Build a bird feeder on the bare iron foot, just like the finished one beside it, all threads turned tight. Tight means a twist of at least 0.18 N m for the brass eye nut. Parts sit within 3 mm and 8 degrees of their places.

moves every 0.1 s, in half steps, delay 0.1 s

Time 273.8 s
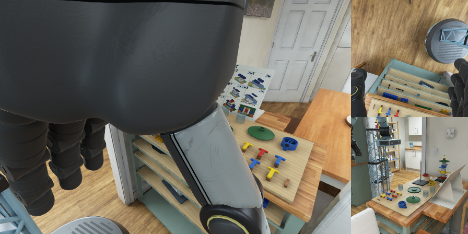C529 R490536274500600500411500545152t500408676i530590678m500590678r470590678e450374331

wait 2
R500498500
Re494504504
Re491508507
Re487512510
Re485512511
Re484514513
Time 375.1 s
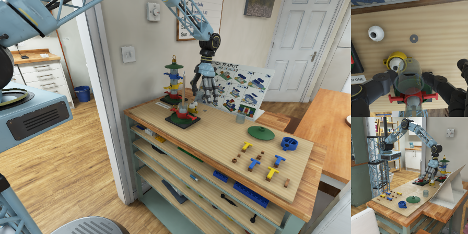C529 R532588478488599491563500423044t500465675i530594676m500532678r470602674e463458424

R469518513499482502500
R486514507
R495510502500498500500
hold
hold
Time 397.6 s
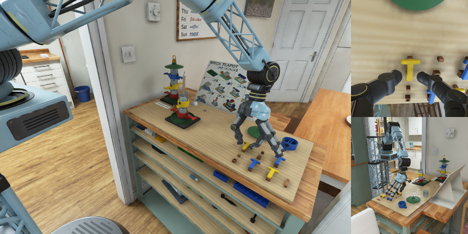C529 R573608391491597480571492430027t500474675i530619662m500524678r470625657e489469385

R498510499
hold
hold
hold
hold
Rt500517498m500487497
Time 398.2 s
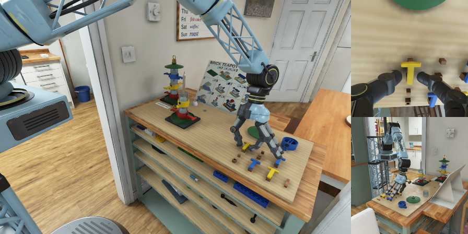C529 R572610391491598480571492430027t500474675i530619662m500524678r470625657e490470385

hold
Rt500517497m500487497
Rt500516495m500488496
Rt500520493m500486495
Rt500519492
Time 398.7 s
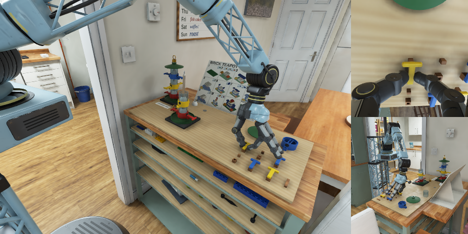C529 R572610391491598480571492430006t500488675i530619662m500518677r470625657e490470385

Rm500484494
Rt500517493m500483493
Rt500516493
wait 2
R503496497
R503492499
R499480502
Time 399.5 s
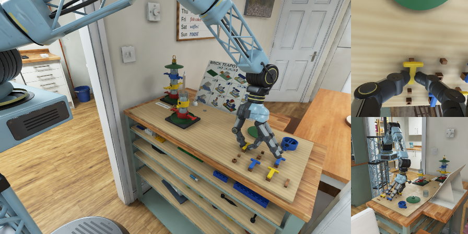C529 R572609391491597480571492430006t500489675i530619662m500519678r470625657e490470385

R495468507
R484458524
R469456541
R456452562e467452524
R445450573
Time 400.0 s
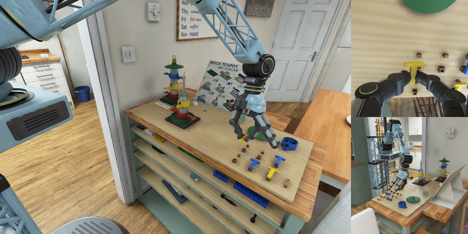C529 R567599399491598480571492430006t500491675i530619662m500520678r470625657e484461389

R441452578
R439452583
R437452583
R438452581
R440452582
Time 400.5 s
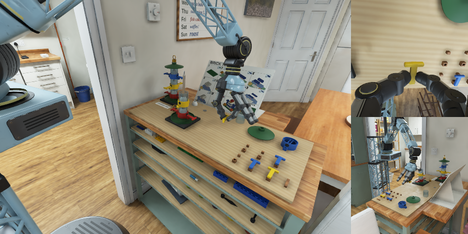C529 R551587420492598480571491430006t500491675i530619662m500520678r470625657e472448398

R440452582e458466524
R440452582
R438454581
R441452584
R439454583
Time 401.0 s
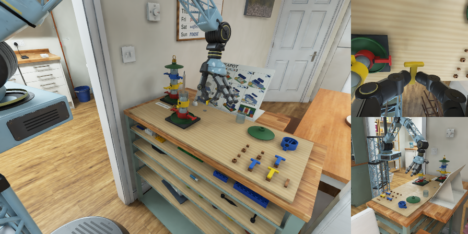C529 R537576439492598480571492430006t500491675i530619662m500520678r470625657e463441404

R440454580
R441460578
R449470570
R457484558e484496518
R472498538
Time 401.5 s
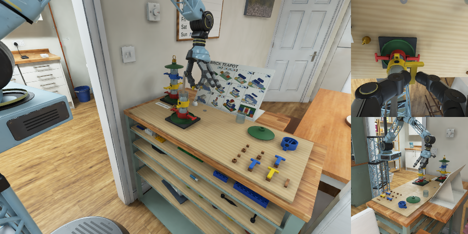C529 R521566459491597479571491430006t500491675i530619662m500520678r470625657e451436412

R485508522
R494512509
R499508504
R500504500
hold
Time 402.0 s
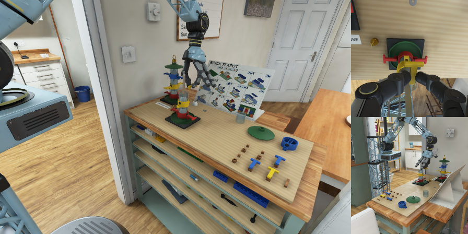C529 R519568462491597479571492430006t500491675i530619662m500520678r470625657e451437414

hold
hold
R498510499498498499500
R497524503496498499500
R494544509493496495500
R494554510492496493500
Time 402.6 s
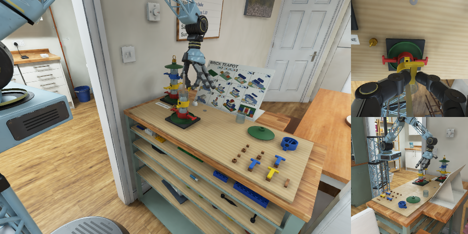C529 R519572463493597477572489432006t500491675i530619662m500520678r470625657e452439417

R492554510494496493500
R494546504495496496500
R498534499
R500524500
R500516500
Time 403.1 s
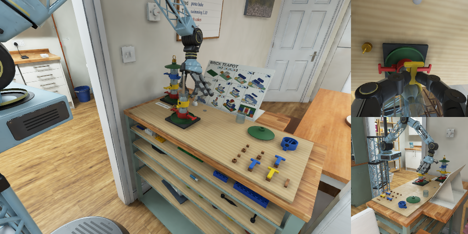C529 R518583464496596473573485434006t500491675i530619662m500520678r470625657e452444423

R500512500
R500510500
hold
R500502500
hold
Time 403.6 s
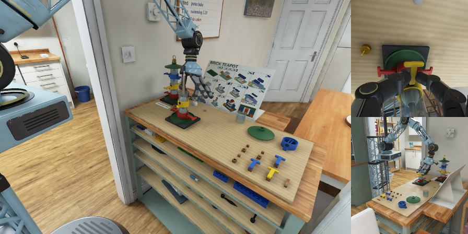C529 R518585464496596473573485434006t500491675i530619662m500520678r470625657e453445423

hold
R500502500t500507497i500501500m500490497
R500504500t500499500m500499500
R500506500m500501500
R500506500t500499500i500499501
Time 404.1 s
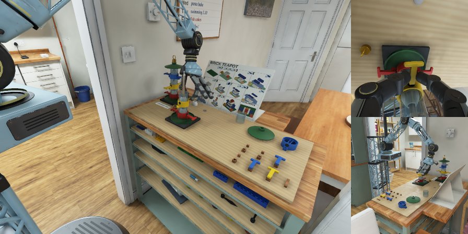C529 R518586464496596473573485434009t500489675i530619662m500522679r470625657e453446424

Ri500497503
Rt500499500i500498502m500500499
R500494500t500495500i500501499m500504500
R500488500t500486500i500505496m500508500
R504478501t500486500i500506495m500506500
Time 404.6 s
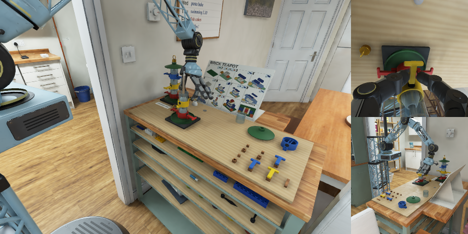C529 R518585464496596473573485434018t500484675i530618663m500526678r470625657e453445423

R509470499500502500500m500502499
R524468488502504501500t500495500i500504496m500499500
R536470474502506501500m500498500e517494472
R551482452501506503500i500502498m500497500
R556494436501504503500i500505496m500497500
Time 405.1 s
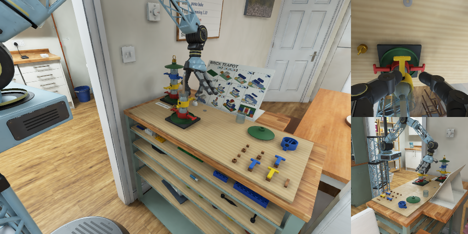C529 R523579461495597474571485432030t500474676i530621661m500527678r470625657e454444420

R556508419499504504500m500497500
R551512408499502504500i500503497
R550518401499500504500
R548518401500500504500
R546520400500500504500e539510451
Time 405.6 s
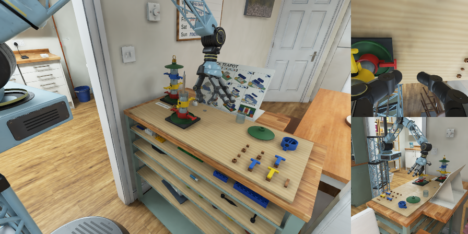C529 R538582436491596474571488430027t500474676i530625657m500524678r470625657e464446409

R546520400499498504500e537512450
R546518400499498504500
R547518404
R547518403499500502500
R548520401499500504500
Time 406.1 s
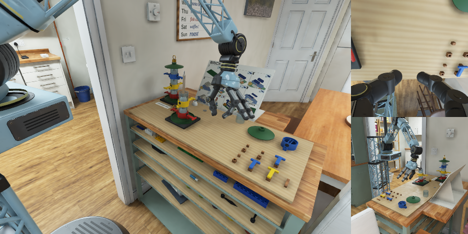C529 R549586413488596474572490431027t500474676i530625657m500524678r470625657e472448399

R550520401
R549520403499500502500
R548520405e537528450
R549520403500502500500
R550520401
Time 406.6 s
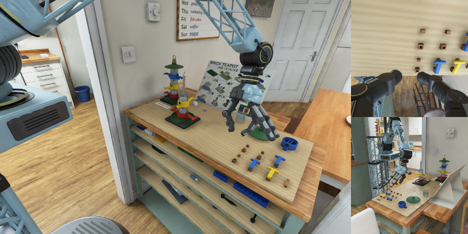C529 R562591388486595473572492431027t500474676i530625657m500524678r470625657e481455387

R551520404499500502500
R550520406
R550520406
R545518413498502499500
R538514427
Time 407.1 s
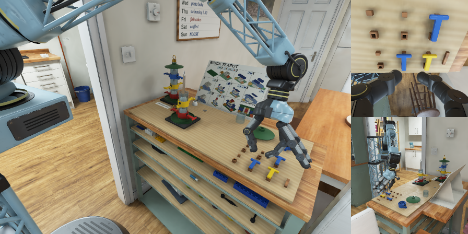C529 R576597361484595473571493430027t500474676i530625657m500524678r470625657e491468373

R527512448
R516508465
R506502485
hold
hold
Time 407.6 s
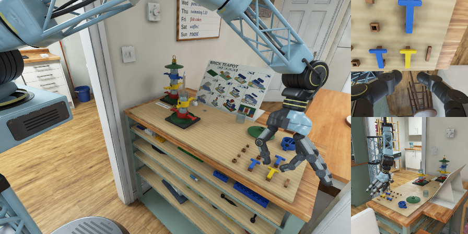C529 R580599353484595473571492430027t500474676i530625657m500524678r470625657e493472369

R500500500
hold
R500504500
R499510502
R499520504e509514495
R499526504
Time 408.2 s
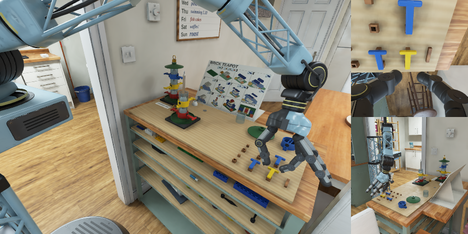C529 R580600354484595473571492430027t500474676i530625657m500524678r470625657e494472369

R499532502
R499532502
R499528502
R500522500
R500514500
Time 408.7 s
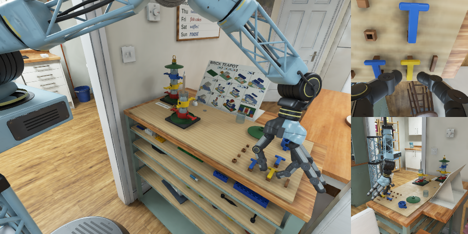C529 R580609354484595473571492430027t500474676i530625657m500524678r470625657e496478369

R500508500
hold
R498502499
hold
hold
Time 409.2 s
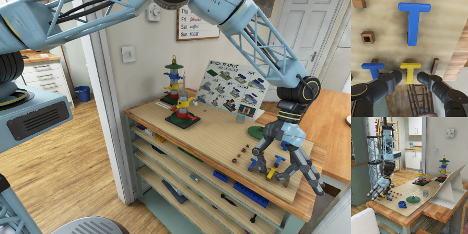C529 R580610354484595473571492430027t500474676i530625657m500524678r470625657e496478369

Rt500501500m500499500
Rt500504500m500495500
hold
Rt500504500m500495500
Rt500504500m500495500
Rt500504500m500495500
Rt500504500m500495500
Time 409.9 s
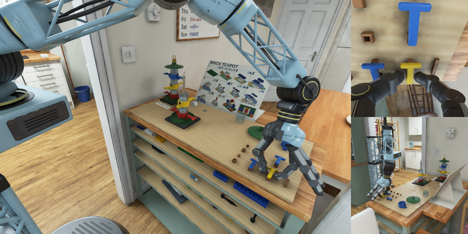C529 R580610354484595473571492430016t500479676i530625657m500518678r470625657e496478369

Rt500504500m500495500
Rt500504500m500500499
Rt500503499i500499501m500493497
Rt500512495i500494505m500478490r500497503
Rt500521489i500493506m500465481r500493506
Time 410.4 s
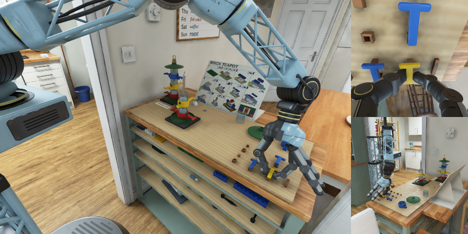C529 R580610354484595473571492430008t500483676i530624657m500515678r470625657e496478369

R500498500t500524488i500492506m500462478r500491507
R499494502i500492506r500492506
R499488502i500492506r500492506
R494478504500498500500i500492505r500492505
R489464506500490500500i500492505r500492505
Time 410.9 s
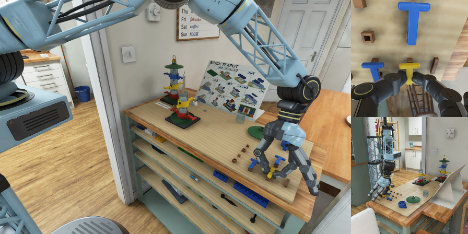C529 R580609354484595473571492430005t500484675i530612667m500513677r470613666e495477369

R473450513500478500500i500492505r500492505
R458438520499464502500i500492505r500492505
R442432527499450502500i500492505r500492505
R434430530499442502500i500493504r500494503
R429428532500438500500e426388501
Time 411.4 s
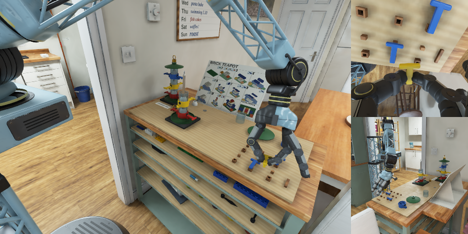C529 R573596358491595469586492449005t500485675i530601674m500513677r470601674e487460372

R427428533500436500500e420390496
R425426533499434502500i500499500r500497501e412394493
R421426536497432501500e407402489
R421430537497432501500e405410484
R421438542499432502500i500498501r500499501
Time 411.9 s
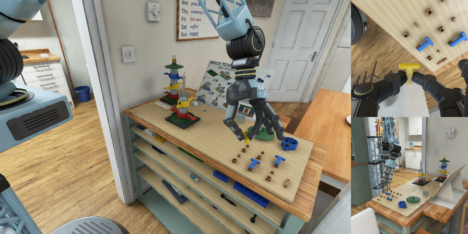C529 R552576367512594469599491512005t500485675i530596676m500513677r470596676e460427370

R422450551499432502500
R422466562499432502500
R420478572499432502500
R421484574500432500500
R421486574500432500500
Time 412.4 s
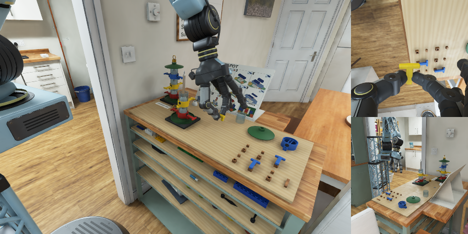C529 R532566383528594481573492568005t500485675i530594677m500513677r470595677e439412368

R420488576500432500500
R420488576500432500500
R423488575500432500500
R425488576500432500500e464482473
R428490579500432500500
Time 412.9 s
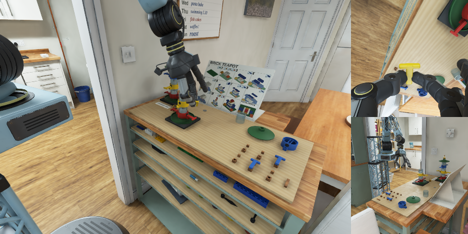C529 R511562402535594500520492598005t500485675i530594677m500513677r470595677e425405365

R442494582501432503500
R458500589501432503500
R480506595500432504500
R495510604500432504500
R506514599502438505500
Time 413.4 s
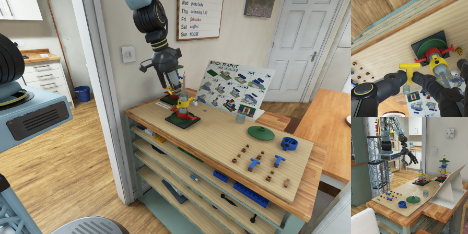C529 R499562423530594517465494594005t500485675i530594677m500513677r470595677e428406360

R510518590502444505500
R508520566500458504500
R506520543501474503500e564540485
R503518520502488501500e537524493
R502512507e518512498
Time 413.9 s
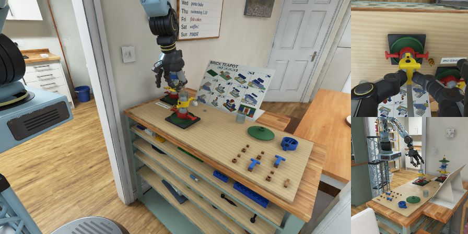C529 R500566443516595527429492570005t500485675i530594677m500513677r470595677e449418352

R500508500
hold
R500500500
hold
hold
R500508500
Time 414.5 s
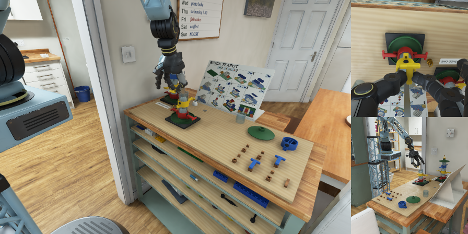C529 R500568444516595528428492569005t500485675i530594677m500513677r470595677e452419352

R501518498
R501536498500502500500
R503552497501504498500
R501558498501504498500
R501550498
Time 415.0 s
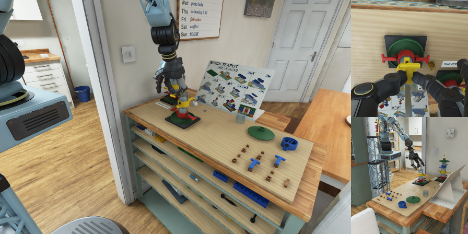C529 R501576443517594528429492570005t500485675i530594677m500513677r470595677e455422360

R499538497500502500500
R499526497
R499518502
R500512500
R500510500
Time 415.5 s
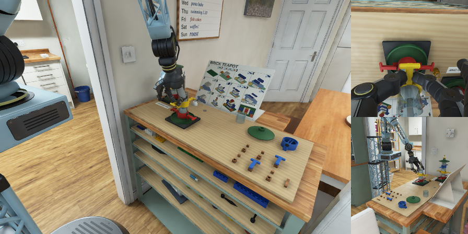C529 R501585443517594528430492571005t500485675i530594677m500513677r470595677e457424366

hold
R500504500
hold
R500500500
hold
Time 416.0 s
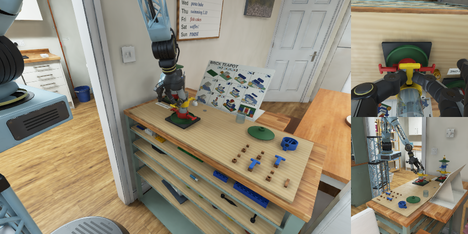C529 R501586443517594528430492571005t500485675i530594677m500513677r470595677e457424367

hold
R500502500t500519491m500470484
Rt500507497m500488495
R500504500t500499500m500499500
R498504499m500501500
R498504499
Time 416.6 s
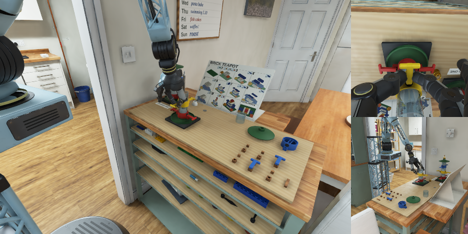C529 R501586443517594528430492571008t500483675i530594677m500514678r470595677e457424368

Rt500500499m500500499
R500498500t500498499m500501499
R500494500t500493500i500509496m500507499r500508496
R498484499t500490501i500517491m500509500r500517491
R497478497t500493501i500521487m500507501r500517490
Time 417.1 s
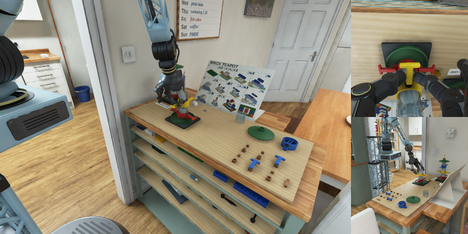C529 R501586443517594528430492571017t500479675i530599675m500519677r470599675e457424367

R497472497t500497501i500518487m500503501r500513491
R499472497r500506495
R498478499i500509493r500508494
R498486499r500513489
Rr500513489
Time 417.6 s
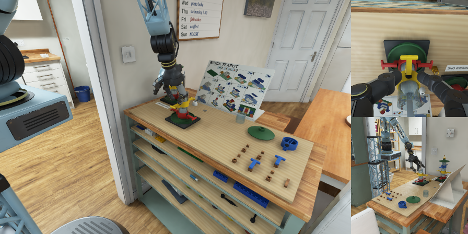C529 R500580442517594528430492571027t500474676i530623659m500524678r470614666e454421362

R500498500i500501499
hold
Rr500503497
Rr500505496
Rt500490504m500509503
Rt500469507m500531506
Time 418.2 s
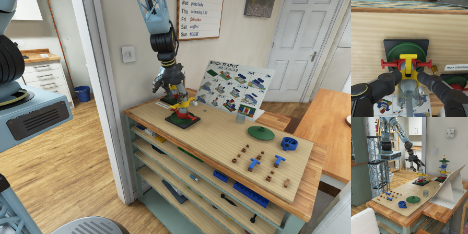C529 R500579442517594528430492571027t500474676i530624657m500524678r470621660e454421362

Rt500447504m500552503
Rt500444497m500553497
Rt500462494m500537494r500502498
Rt500479494
Rt500489496
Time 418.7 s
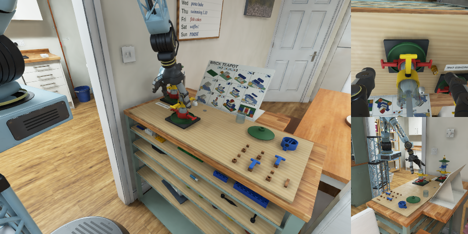C529 R500579442517594528430492571149t500414679i530624657m500587680r470623658e454421361

hold
Rt500499498m500499499r500502498
R495494502500508500500t500505499m500495499
R490486504499516502500t500509500m500492500
R478474511496530505500t500510500m500491500
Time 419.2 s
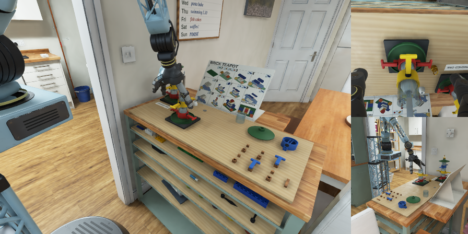C529 R500579442518594528431492572152t500410676i530624657m500587678r470622659e454421362

R473466513493544506500t500510500m500491500
R467458519492556510500t500509499m500490499
R465454523492562510500t500507499m500490499e441472545
R476460523494566510500t500506500m500490500e453482542
R490470524494568509500t500506500m500490500e469492546
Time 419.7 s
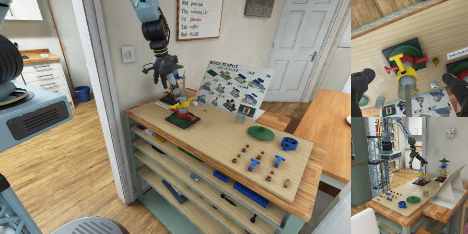C529 R492569446521597514472493596122t500425676i530625657m500570678r470622659e437412376

R511484532496568505500t500507500m500489500e486504552
R529494535497568501500t500508500m500488500e501514558
R540502535498568499500t500508499m500488500e512522563
R545502537498568499500t500509499m500489500e518528563
R545504537498568499500t500509500m500489496e520532564
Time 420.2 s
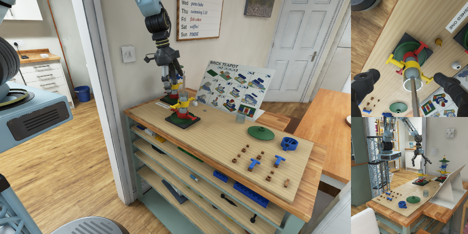C529 R497566454521598498533495594095t500435676i530625657m500553678r470622659e438416390

R545506537497570497500t500509500m500489490e522536563
R547506538497570497500t500509500m500489486e525540562
R547504538498568499500t500509500m500496492
R548504536498568499500t500509498m500496493
R546504536498568499500t500510493m500497495
